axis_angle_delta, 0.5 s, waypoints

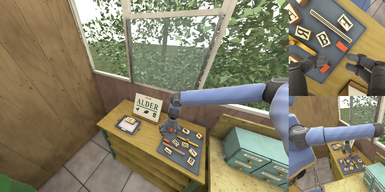R 641 -142 931, 0 0 -100, -13 99 0, 48, tips 0 -36 159, 15 35 161, -15 35 161. Camera 145 5 1664, 81 10 -58, 12 -99 0

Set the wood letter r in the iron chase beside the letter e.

position: -4.9 -12.1 -1.0; rotation: -0.02 0.03 -1.00 17.5; gripper: 4.9; thumb: 0.0 0.0 0.0; index: 0.0 0.0 0.0; middle: 0.0 0.0 0.0
